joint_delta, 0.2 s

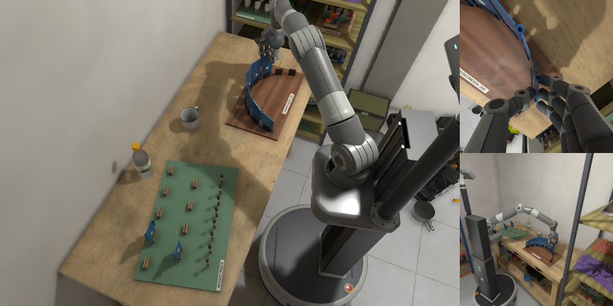R joints 51 55 -26 64 8 69 -41, 380 -663 155, 9 -10 -99, 53 -84 13, 1, tips 0 -12 176, 30 11 178, 0 12 178, -30 12 177. Torso joints 860. Base. Camera 361 697 1338, 9 -55 -83, -99 -15 0

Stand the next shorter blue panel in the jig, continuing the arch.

R499481494487479538495515t500487500i500511500m500510500r500511500 B500500500
